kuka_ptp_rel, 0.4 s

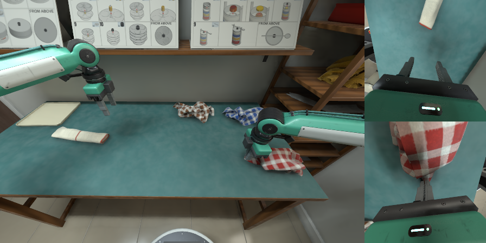R joints 102 63 -112 127 88 -78 -27, 453 -287 805, 0 0 -100, -100 1 0, 2. L joints 110 54 -98 101 103 -95 -42, 579 304 976, 1 -1 -100, 100 2 1, 60. Torso joints 499. Base. Head 0 42. Camera 138 0 1296, 74 0 -67, 0 -100 0

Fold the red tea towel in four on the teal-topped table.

R: PTP_REL {A1 2.58, A2 -1.69, A3 2.94, A4 0.73, A5 4.06, A6 -3.12, A7 7.57}
R: GRIP(0.1)
